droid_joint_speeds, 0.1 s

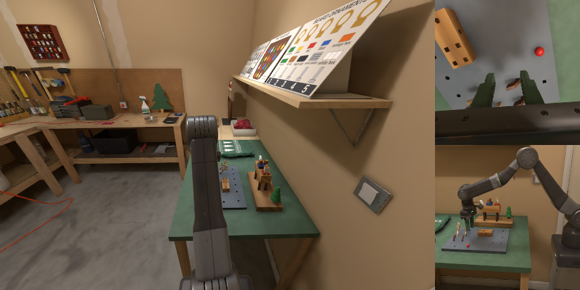R joints -8 51 59 0 69 20, 689 20 113, 0 -1 -100, 21 98 0, 37. Torso joints 483. Base. Camera -76 -1 693, 88 -2 -47, -2 -100 0

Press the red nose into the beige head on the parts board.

[-0.29, 0.11, 0.08, -0.03, -0.22, 0.43, 0.66, 0.000, 0.000, 0.000, 0.00]
